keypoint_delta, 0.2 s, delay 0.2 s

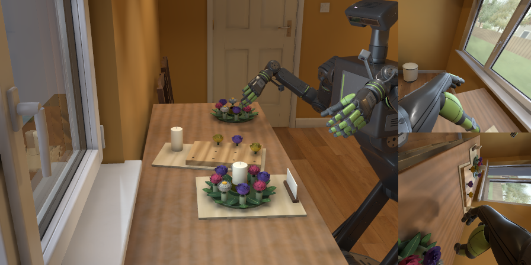R 205 620 2009, -74 66 9, -11 2 -99, 53, tips 15 13 124, 24 81 125, 6 81 125, -10 40 66, -21 39 59. L 345 396 1120, -84 53 7, 12 6 99, 96, tips 15 12 123, 21 -106 124, 4 -106 125, -13 -107 122, -28 -104 102. Base. Camera 1585, 0 36 93, 100 1 0

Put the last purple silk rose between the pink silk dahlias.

R484500408490501481508500471t500500500i500500500m500500500r500500500l500500500 L500500500 B500500500
